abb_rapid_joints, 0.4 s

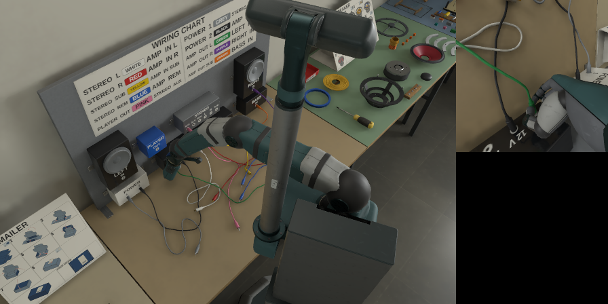R joints -77 80 60 17 -100, 252 656 46, 67 27 -69, -74 28 -61, 0, tips 18 36 106, 19 56 108, 6 45 63. Torso joints 803. Base. Camera -579 94 1326, 60 23 -77, 36 -93 0
MoveAbsJ [-76.7,79.5,60.2,16.9,-100.3], vmax, fine, tool0;
g_MoveTo 0.0;
Set_thumb [17.7,35.9,105.7];
Set_index [18.6,56.4,107.9];
Set_middle [6.3,44.8,63.0];
Set_torso [803.1];
Set_base [0.0,0.0,0.0];

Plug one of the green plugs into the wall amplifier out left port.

MoveAbsJ [-76.5,81.3,56.0,19.0,-100.5], vmax, fine, tool0;
Set_thumb [20.6,55.2,93.8];
Set_index [22.6,36.4,93.9];
Set_middle [6.3,44.8,63.1];
